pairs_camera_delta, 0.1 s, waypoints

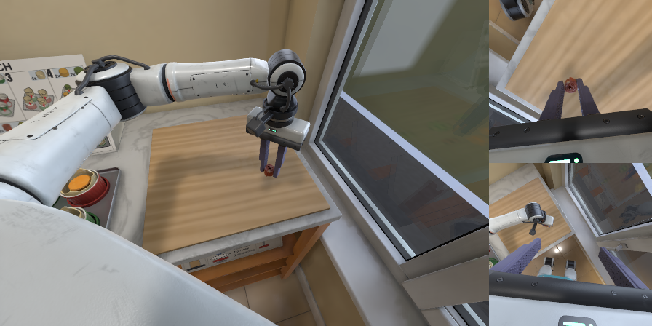R 164 -161 48, 14 40 91, 91 32 -28, 128. L 71 17 520, 0 67 74, -87 -36 33, 28. Head 25 48. Camera 463, 0 -67 -74

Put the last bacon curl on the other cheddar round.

L: position x=-37 y=-26 z=-32 rotation rx=+0.0 ry=-0.1 rz=+0.0 grip=-1 | head pan=-0.1 tilt=+0.0
